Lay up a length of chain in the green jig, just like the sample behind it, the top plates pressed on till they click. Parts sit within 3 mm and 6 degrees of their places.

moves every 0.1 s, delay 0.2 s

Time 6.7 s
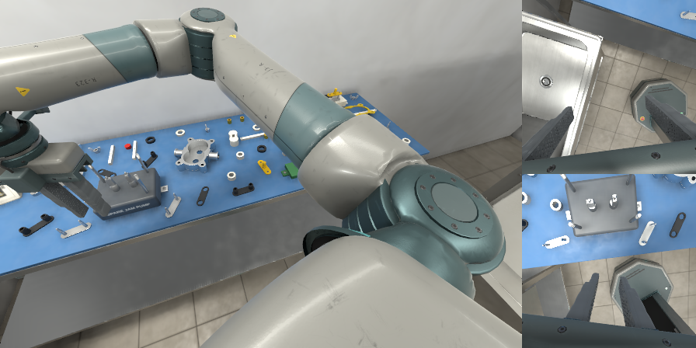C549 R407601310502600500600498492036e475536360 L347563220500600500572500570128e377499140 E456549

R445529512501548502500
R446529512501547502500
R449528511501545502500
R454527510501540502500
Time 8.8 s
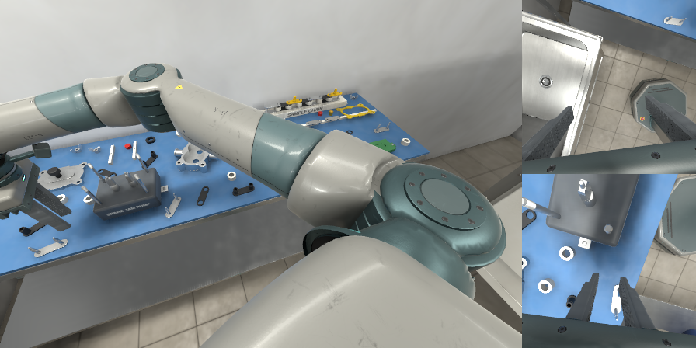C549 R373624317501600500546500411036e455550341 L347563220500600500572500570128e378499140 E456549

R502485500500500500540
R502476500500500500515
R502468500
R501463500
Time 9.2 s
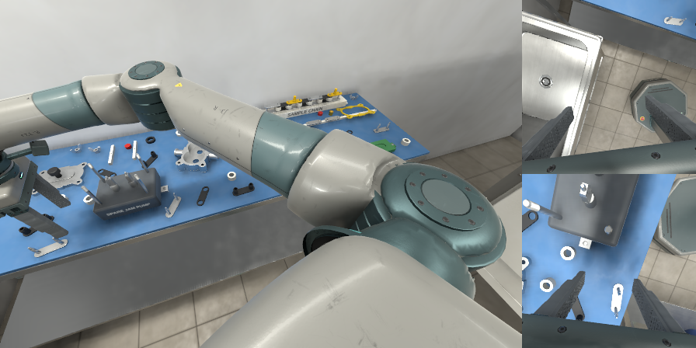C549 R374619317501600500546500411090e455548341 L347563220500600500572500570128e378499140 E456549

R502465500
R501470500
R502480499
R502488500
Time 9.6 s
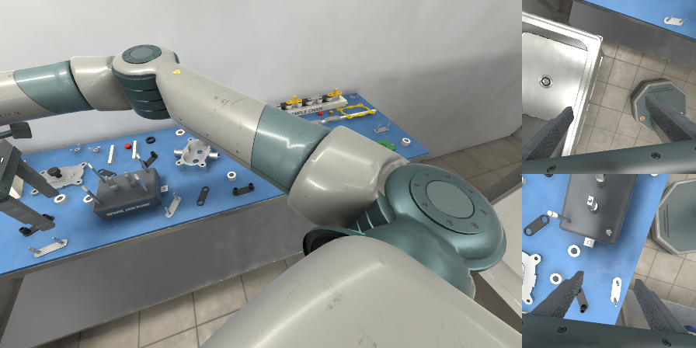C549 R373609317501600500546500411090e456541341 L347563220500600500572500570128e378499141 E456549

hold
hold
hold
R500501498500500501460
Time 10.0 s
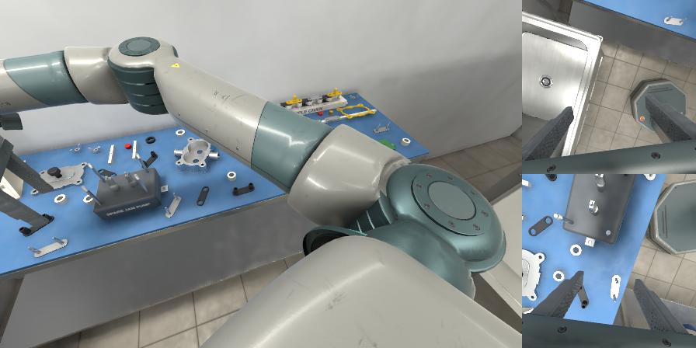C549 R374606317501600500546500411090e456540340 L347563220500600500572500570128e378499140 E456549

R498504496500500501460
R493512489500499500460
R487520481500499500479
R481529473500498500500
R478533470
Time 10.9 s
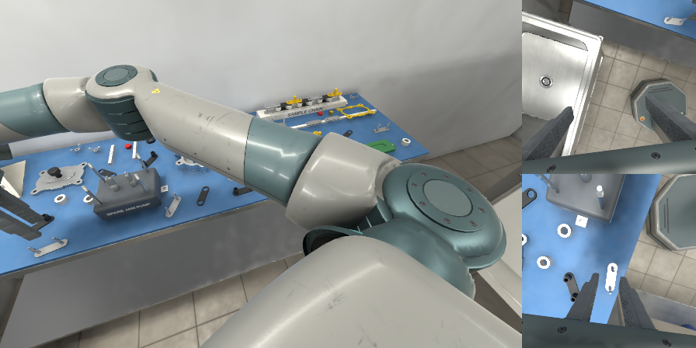C549 R365619306501600500548499412036e447549328 L347564220500600500572500570128e378499141 E456549

R500505499
hold
hold
hold
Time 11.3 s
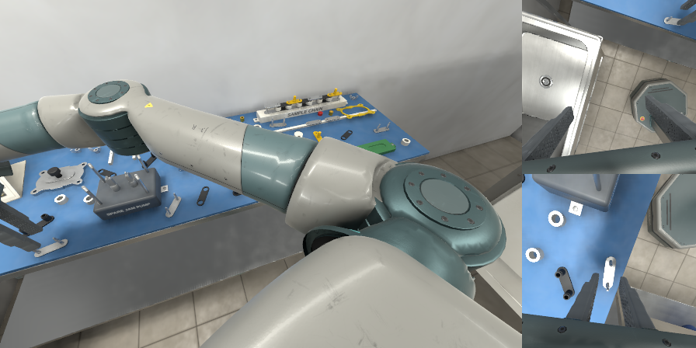C549 R363624304500600500548500413036e446551326 L347563220500600500572500570128e378499141 E456549

R502499499500500500494
R502501499
R502503499500499500500
R502505500
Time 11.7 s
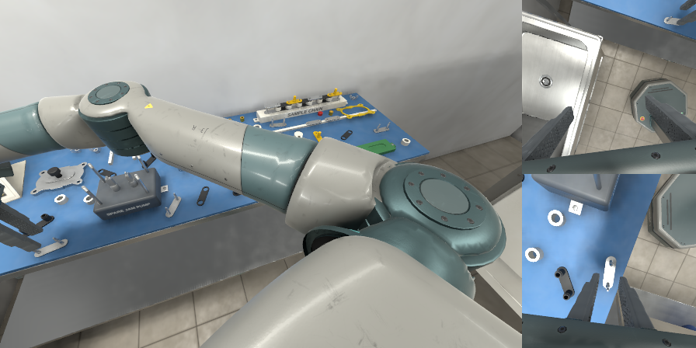C549 R363624304500600500548500413030e446551326 L347563220500600500572500570128e378499141 E456549

R502506500
R502506500
R502506500
R502506500
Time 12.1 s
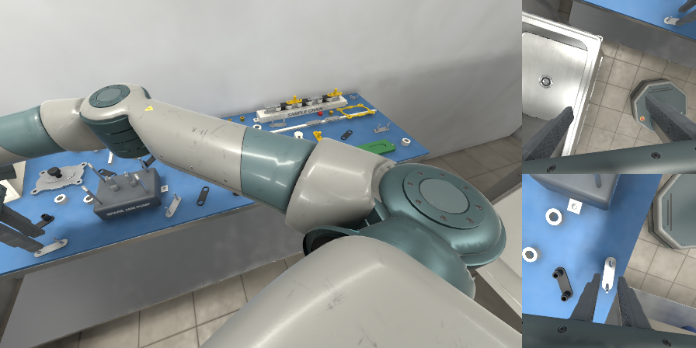C549 R363627304500600500549500413030e446552326 L347563220500600500572500570128e378499141 E456549

R502506500
R502507499
R502507499
R502507499
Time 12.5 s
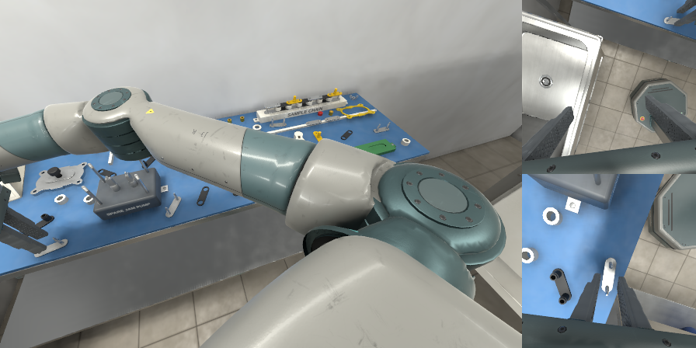C549 R363629304500600500549500413030e446554326 L347563220500600500572500570128e378499141 E456549

R502506500
R502506500
R502506500
R502506500
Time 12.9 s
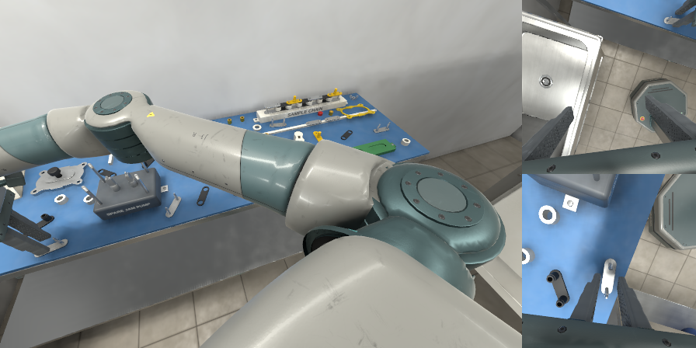C549 R363632304500600500549500413030e446555325 L347563220500600500572500570128e378499141 E456549

R502506500
R501506500
R501506500
R501506500
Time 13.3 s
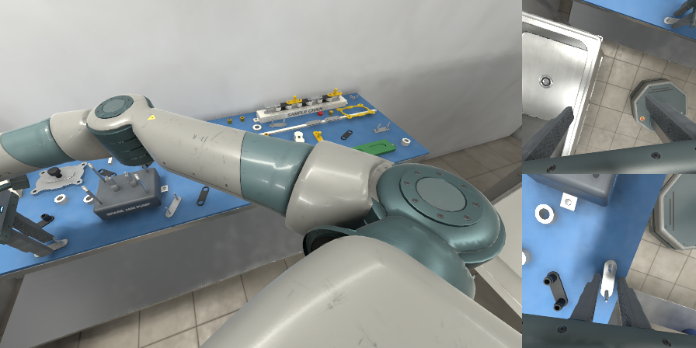C549 R363634304500600500549500413030e446557325 L347563220500600500572500570128e378499141 E456549

R502506500
R502506500
R502506500
R502505500
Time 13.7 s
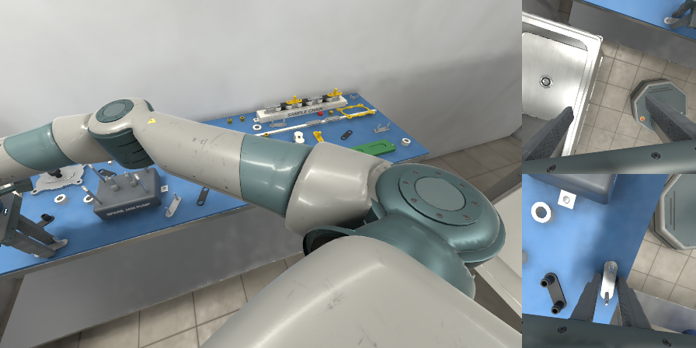C549 R363637304500600500549500413030e446558325 L347563220500600500572500570128e378499141 E456549

R502504500
R502499500
hold
hold
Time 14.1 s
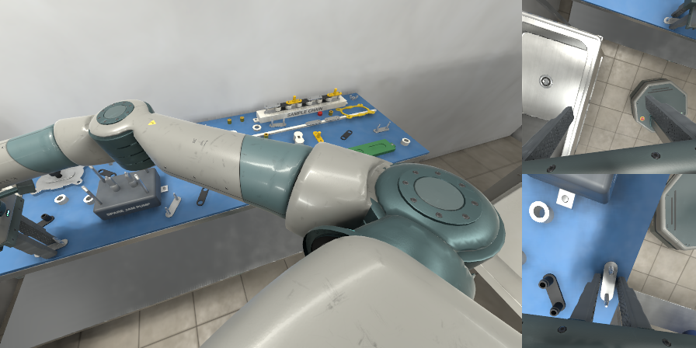C549 R363637304500600500549500413030e445559325 L347563220500600500572500570128e377499141 E456549

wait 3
R502498500
R502497500
hold
hold
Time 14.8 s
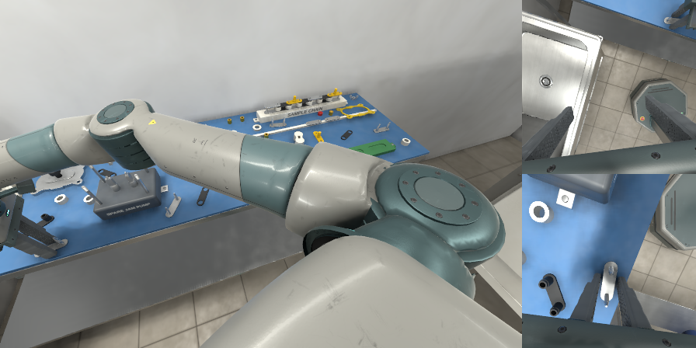C549 R363637304500600500549500413030e446558325 L347563220500600500572500570128e378499141 E456549

hold
hold
R502498500500500500469
hold
hold
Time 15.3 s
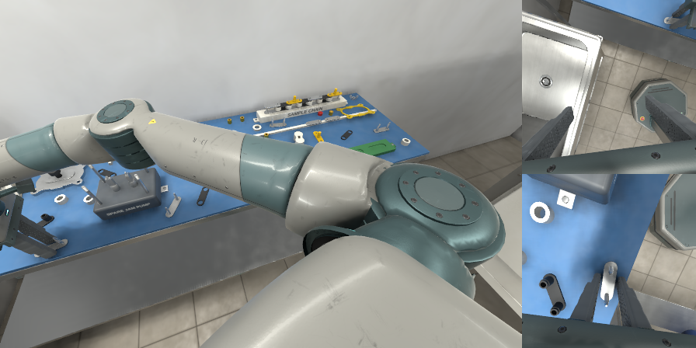C549 R363637304500600500549500413022e446558325 L347563220500600500572500570128e378499141 E456549

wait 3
R501497500
R501494500
R502484500
R504472500
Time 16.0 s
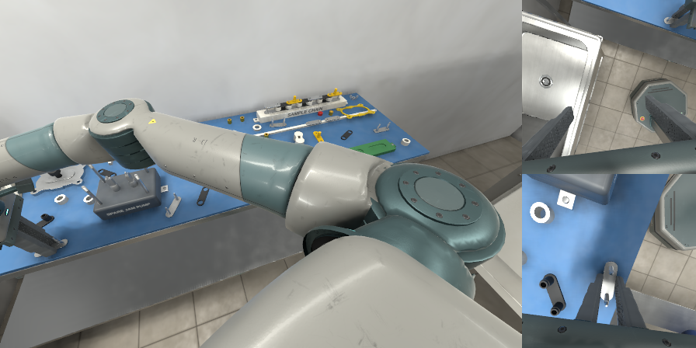C549 R363636304500600500549500413022e446558325 L347563220500600500572500570128e378499141 E456549

R515461504
R531455511
R549455518500501500500
R562459524
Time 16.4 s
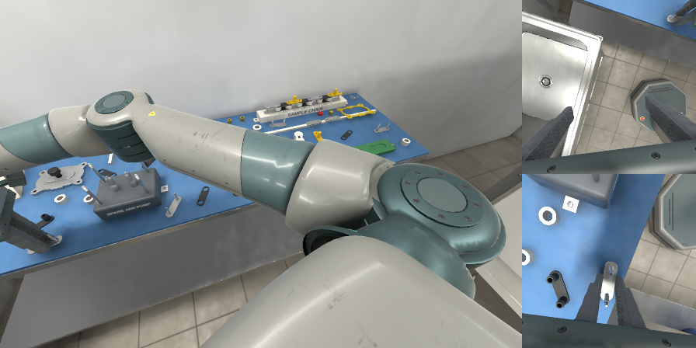C549 R366627305500600500549500413022e449551331 L347563220500600500572500570128e378499141 E456549

R571463526499502499500
R575466528
R576467527499502498500
R576467528500502499500
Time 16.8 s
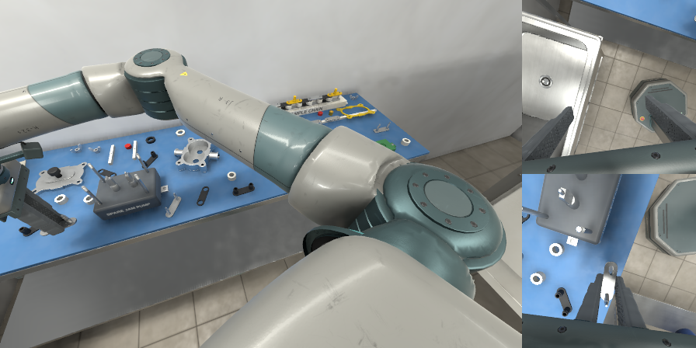C549 R388613313499600500548501412022e465542351 L347563220500600500572500570128e378499140 E456549

R577468528
R577468528500502499500
R577473528
R578482528499502498500
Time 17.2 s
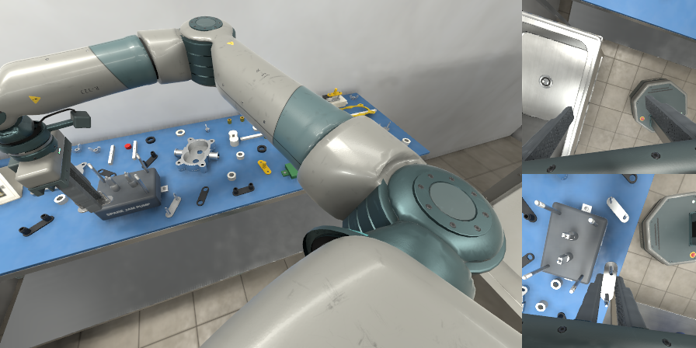C549 R409604321499600500546501411022e486536367 L347563220500600500572500570128e378499140 E456549

R579492529e572497530
R580501530500502499500e576502527
R581505530500502499500e579506523
R582508530500502499500e584509519
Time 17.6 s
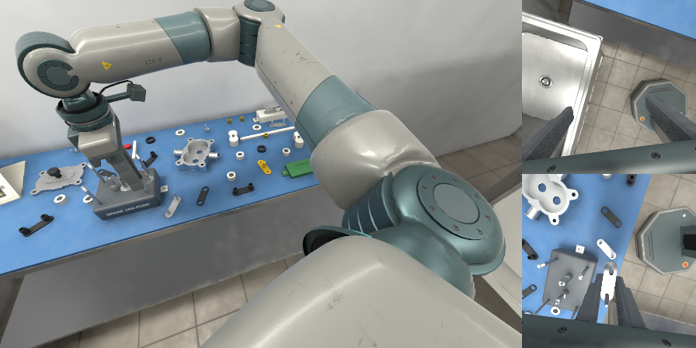C549 R437598332499600500545500411022e509533378 L347563220500600500572500570128e377499140 E456549

R582509530500502499500e586511513
R581509530500502499500e588512507
R581509529500502499500e591514501
R581509529499502499500e595515494
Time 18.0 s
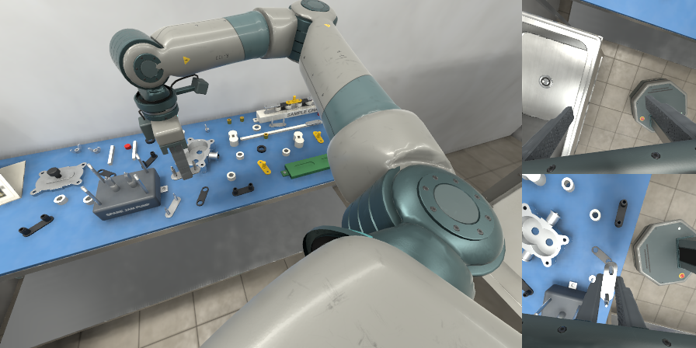C549 R463601342499600501543501410022e538537383 L347563220500600500572500570128e377499140 E456549

R581509529499502499500e595514486
R581508529500502499500
R581508529500502499500
R580508529500502499500
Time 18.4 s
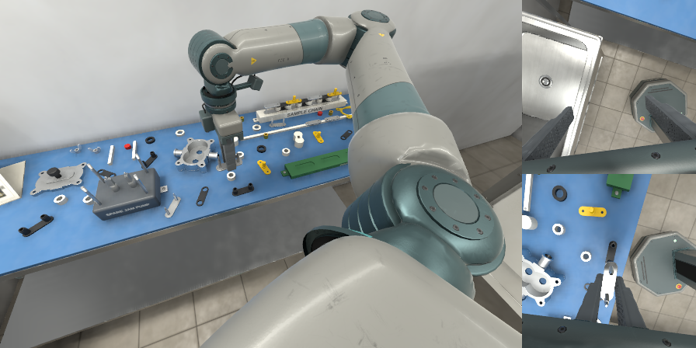C549 R490604352500600500541500409022e570541379 L347563220500600500572500570128e377499140 E456549

R580509529500502499500
R579509529501502499500
R579508529501502499500
R579507529501502499500
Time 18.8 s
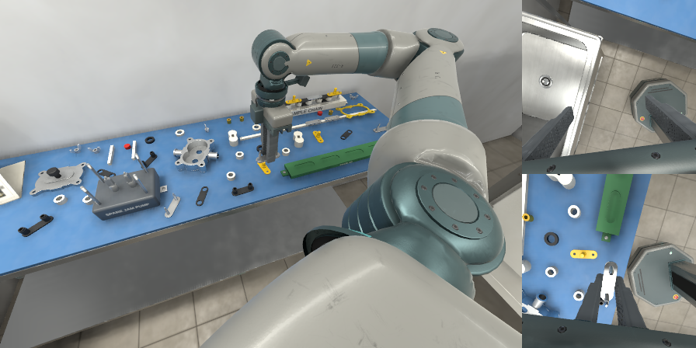C549 R513607360500600499539499408022e601547365 L346563220500600500572500570128e377499140 E456549

R580508529
R579508529500502499500e553512441
R579508529e545513445
R579508529501502500500
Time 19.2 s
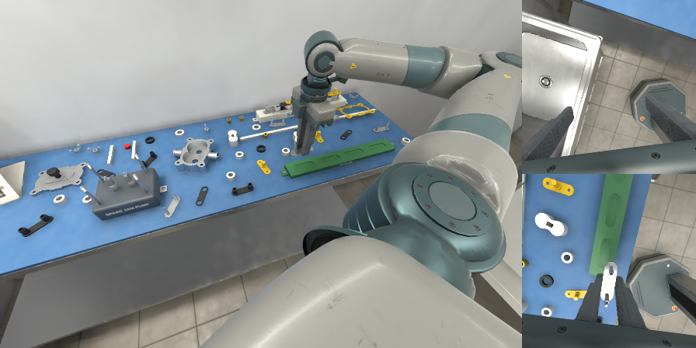C549 R539610371500600500537500407022e622551346 L346563220500600500572500570128e376499141 E456549

R579508529501502500500
R579508529501502499500
R579508529501502499500e519506464
R579508530501502499500e515505470
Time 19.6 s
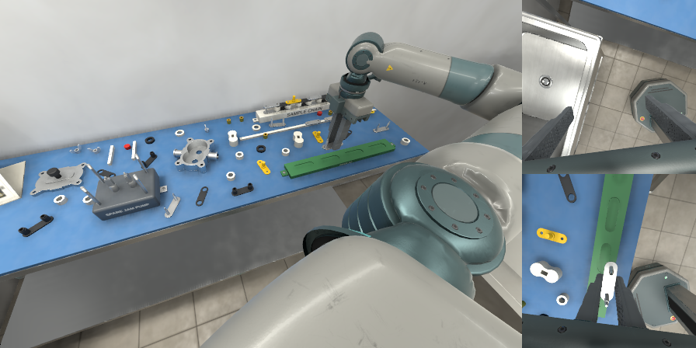C549 R565613380499600499535500406022e634555329 L346563220500600500572500570128e376499141 E456549

R578508530501502499500e510504478
R578508530501502499500e508503482
R572511527501502499500
R561518523
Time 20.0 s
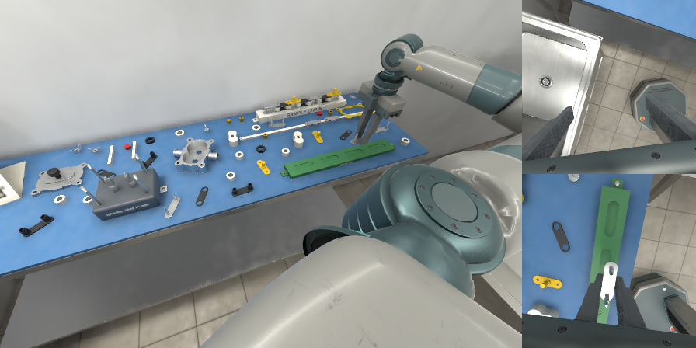C549 R594617391500600499533500405022e639556320 L346564220500600500572500570128e376499141 E456549

R543524516
R524529510e499504502
R509527505
R502521502
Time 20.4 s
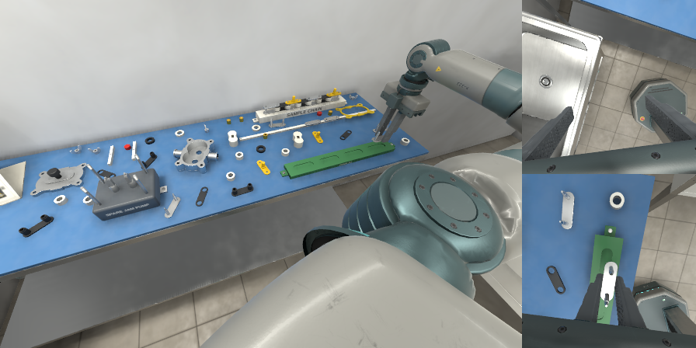C549 R611624398500600499531500405022e639557318 L346563220500600500572500570128e376499141 E456549

R499512500
hold
hold
hold
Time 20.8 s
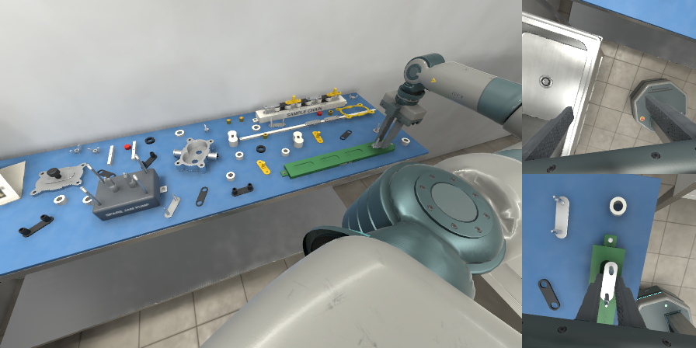C549 R612630398500600500532500405022e639557318 L346563220500600500572500570128e376499141 E456549

R500498499
hold
R500498498
R499498498
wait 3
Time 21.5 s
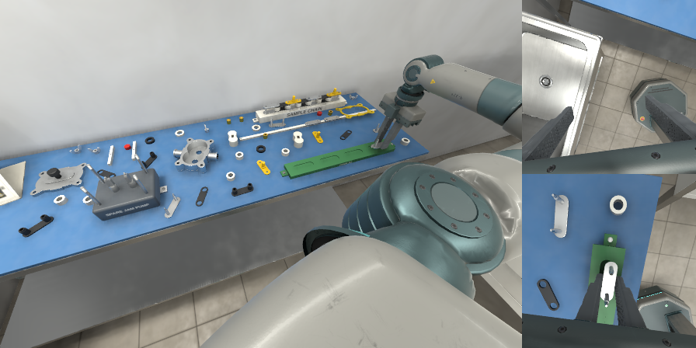C549 R611630398500600500532500405022e639557318 L346563220500600500572500570128e376499141 E456549

hold
R499499500
R499499502
R498499503
R498500504
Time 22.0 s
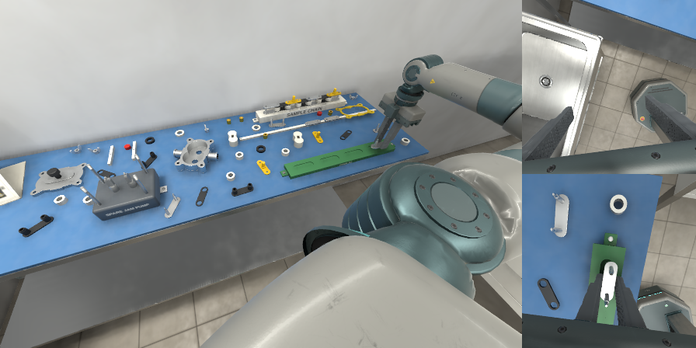C549 R611630399500600500531500405022e639557318 L346563220500600500572500570128e376499141 E456549

R498501503
R499503501
R500504499
R500504499
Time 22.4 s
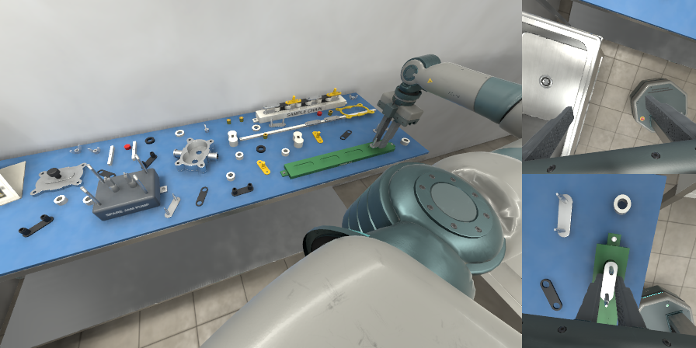C549 R611630400500600500531500405022e638557320 L346563220500600500572500570128e376499141 E456549

R500504499
R500504499
R500504499
R500503499
